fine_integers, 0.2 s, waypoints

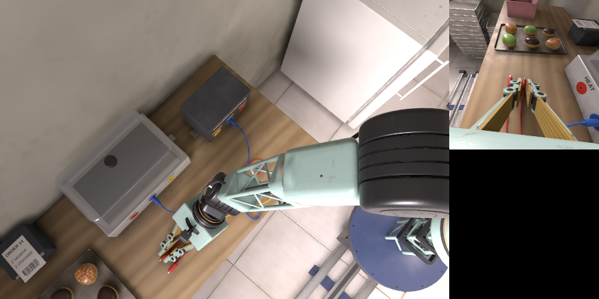R 714 735 30, 9 68 -72, 99 -13 0, 12. Camera 613 584 1085, 18 -19 -97, -73 -68 0
71366,73548,2970,-19057,-16691,-7625,1214

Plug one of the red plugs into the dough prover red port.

71592,73599,3587,-20030,-15818,-8012,0
